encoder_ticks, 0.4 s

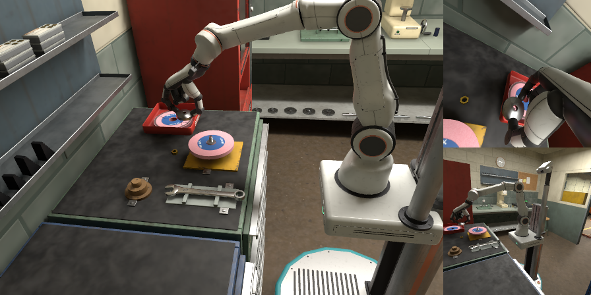R joints 11 9 99 -16 45 -4, 669 -107 86, -6 2 -100, 96 -27 -6, 29, tips 23 32 159, 23 100 157, 9 64 89, -15 61 79, -31 60 72. Torso joints 578. Base. Camera 339 896 667, 16 -80 -57, -98 -16 -5
2174,2155,3173,1868,2556,1999,29,23,32,159,23,100,157,9,64,89,-15,61,79,-31,60,72,578,0,0,2048

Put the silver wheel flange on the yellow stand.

2156,2062,3267,2005,2568,1757,14,24,45,155,25,89,153,9,64,89,-15,62,79,-31,60,73,578,0,0,2048
